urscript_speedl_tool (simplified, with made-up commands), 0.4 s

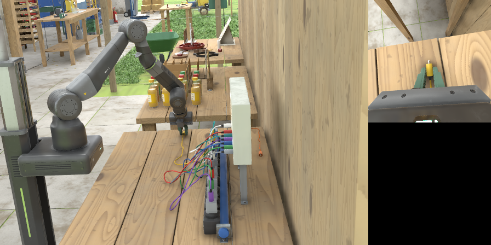R -53 778 2245, 6 90 43, 99 0 -14, 17. Base. Camera 794, -2 31 95, 100 7 0

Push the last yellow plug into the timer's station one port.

speedl(in_tool([0.006, 0.000, -0.014, 0.00, 0.00, 0.00]), a=5)
rq_move(254)
set_base([0.000, 0.000, 0.000])
